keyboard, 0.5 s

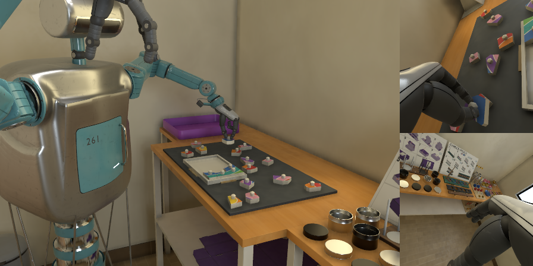R -125 22 558, 0 100 0, 91 0 -41, 96, tips 15 -12 123, 21 106 124, 4 106 125. L 123 402 1437, 0 100 2, -92 -1 40, 2, tips 15 -35 124, 16 -58 125, 7 -45 63. Base. Camera 496, 0 26 97, 100 0 0

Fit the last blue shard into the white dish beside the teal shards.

L> d12 f1 s86 q25 x2
